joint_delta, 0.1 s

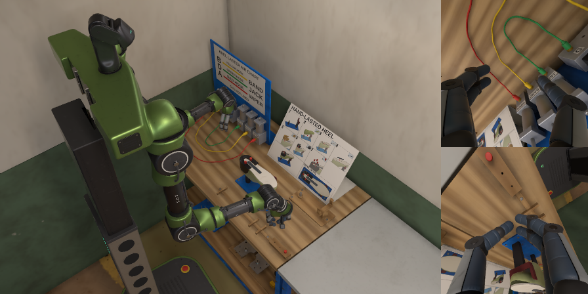R joints 6 -6 94 -4 -54 -154, 474 -241 913, -2 21 -98, -89 44 12, 2, tips 0 -10 144, 12 10 146, -12 9 146. L joints 8 15 76 -26 -60 -145, 599 349 961, -6 7 -100, 79 62 0, 80, tips 0 49 146, 12 -48 147, -12 -48 147. Torso joints 824. Base. Camera -202 -1108 2506, 32 62 -72, 86 -51 -6

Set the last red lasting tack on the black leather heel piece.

R594503445493556508517t500491502i500509501m500509501 L500500500500500500501t500500500i500500500m500500500 B500500500
